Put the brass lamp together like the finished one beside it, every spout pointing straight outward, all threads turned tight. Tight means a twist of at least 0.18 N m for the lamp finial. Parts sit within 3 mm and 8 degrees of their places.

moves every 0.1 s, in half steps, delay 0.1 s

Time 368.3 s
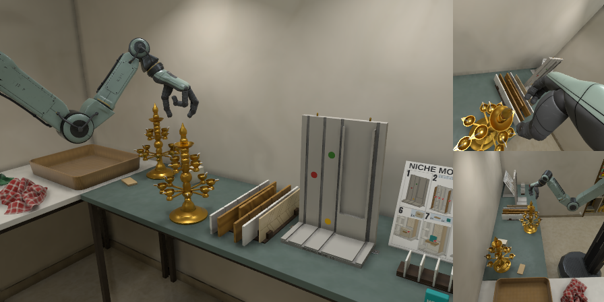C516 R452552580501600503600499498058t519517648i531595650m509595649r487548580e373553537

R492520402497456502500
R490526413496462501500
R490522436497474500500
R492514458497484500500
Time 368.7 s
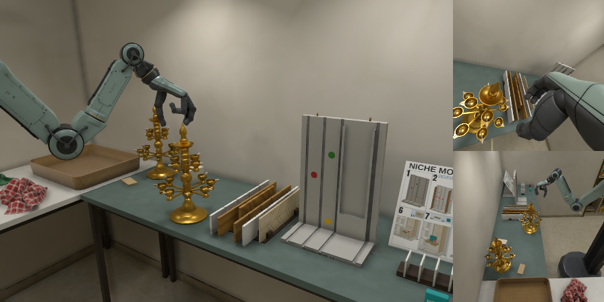C516 R450557560500600501596500529059t519517648i531595650m509596649r487548580e371561521

R497508480
hold
hold
R501498502500500500500
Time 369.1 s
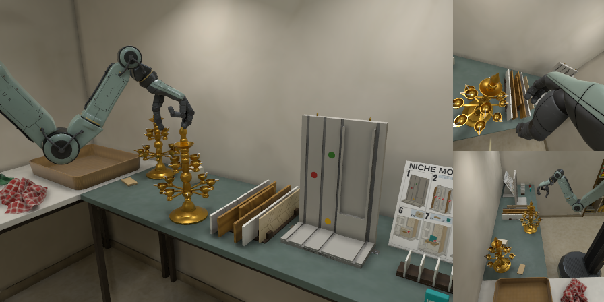C516 R449558556500600500594500533059t519517648i531595650m509596649r487548580e370564517

hold
hold
hold
hold
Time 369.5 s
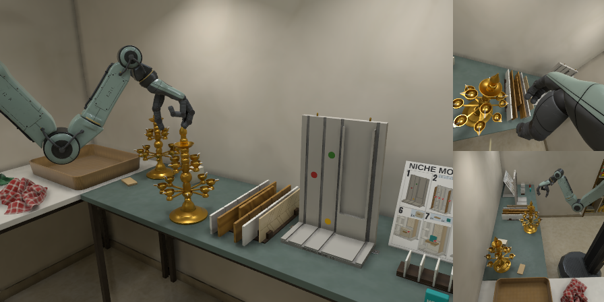C516 R450558556500600500594500534059t519517648i531595650m509596649r487548580e370563517

hold
hold
hold
hold
